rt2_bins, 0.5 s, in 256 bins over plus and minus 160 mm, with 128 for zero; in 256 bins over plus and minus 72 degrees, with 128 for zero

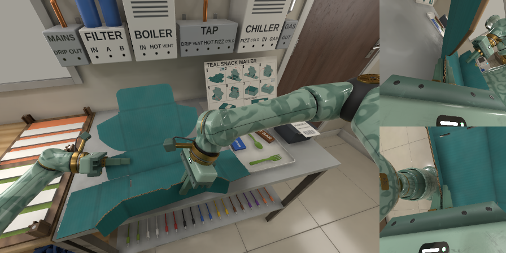R 370 -49 903, -14 43 -89, 99 9 -11, 3. L 525 118 876, -6 -98 -20, -76 -9 65, 3. Base. Head -14 42. Camera 175 -20 1313, 72 -18 -67, -24 -97 0

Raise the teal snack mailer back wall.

0 123 128 89 125 121 123 255 117 120 108 130 82 121 255 128 128 128 128 128
